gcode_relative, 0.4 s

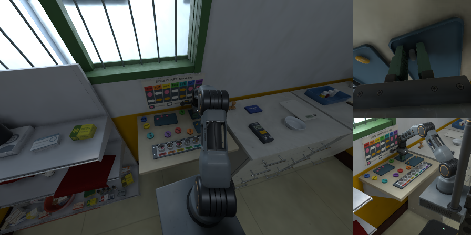R 576 -181 22, 0 0 -100, 97 -24 0, 18. Base. Camera 17 142 649, 66 -21 -72, -30 -95 0

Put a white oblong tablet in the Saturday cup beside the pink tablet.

G91 G1 X0.0 Y0.2 Z-1.9 A0.0 B0.0 C0.0 S12.2
